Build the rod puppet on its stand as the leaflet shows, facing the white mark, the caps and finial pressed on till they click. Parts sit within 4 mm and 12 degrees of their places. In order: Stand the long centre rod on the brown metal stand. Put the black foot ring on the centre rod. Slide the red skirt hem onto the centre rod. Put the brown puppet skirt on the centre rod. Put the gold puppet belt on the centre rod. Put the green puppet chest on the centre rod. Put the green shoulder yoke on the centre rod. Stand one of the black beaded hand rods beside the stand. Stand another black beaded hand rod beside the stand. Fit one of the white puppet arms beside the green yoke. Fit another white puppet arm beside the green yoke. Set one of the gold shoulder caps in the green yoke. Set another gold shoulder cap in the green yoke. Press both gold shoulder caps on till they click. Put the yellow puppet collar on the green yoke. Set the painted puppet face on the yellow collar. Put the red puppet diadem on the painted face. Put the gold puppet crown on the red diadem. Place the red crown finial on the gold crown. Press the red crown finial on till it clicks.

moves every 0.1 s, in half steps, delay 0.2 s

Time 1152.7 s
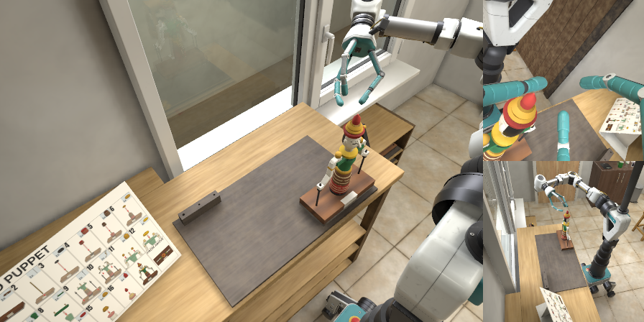C550 R558636411472538412404493528046t500470700i525515699m474515700e656626432

R513466538
R509478523
hold
hold
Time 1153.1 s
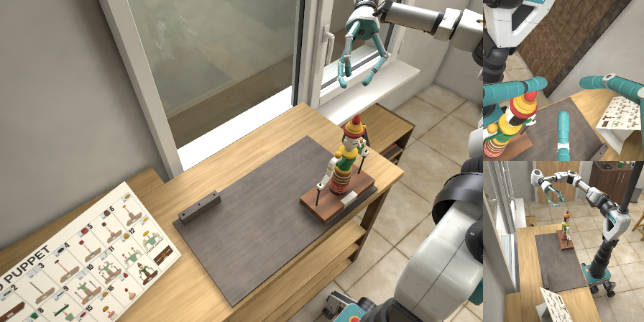C550 R561630419472538412404493528046t500470700i525515699m474515700e653623433

hold
hold
hold
hold
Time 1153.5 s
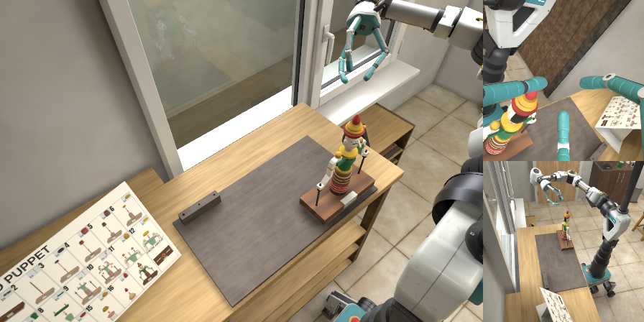C550 R561629420472538412404493528046t500470700i525515699m474515700e653623433

hold
hold
hold
hold
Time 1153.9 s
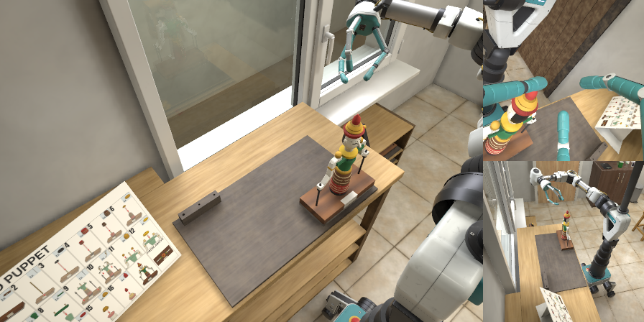C550 R561629420472538412404493528046t500470700i525515699m474515700e653623433

hold
hold
hold
hold
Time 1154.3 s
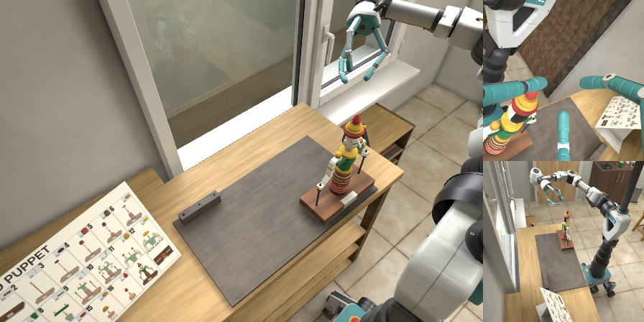C550 R561629420472538412404493528046t500470700i525515699m474515700e653623433

done
